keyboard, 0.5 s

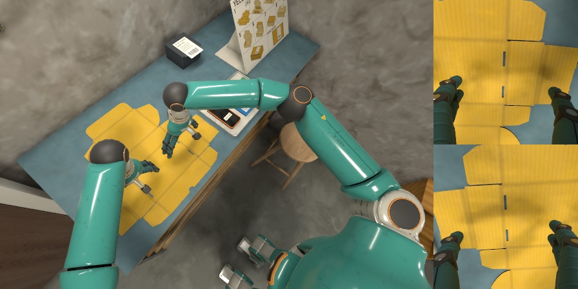R -56 647 318, 0 100 -1, -62 -1 -78, 126, tips 0 -75 146, 12 74 147, -12 74 147. L -185 649 153, -1 100 -1, -63 -2 -78, 126, tips 0 75 145, 12 -74 147, -12 -74 147. Base. Camera 1552, 10 90 42, 99 -11 0

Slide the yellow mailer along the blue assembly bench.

R> d2 f48 w1 L> d1 f45 w1
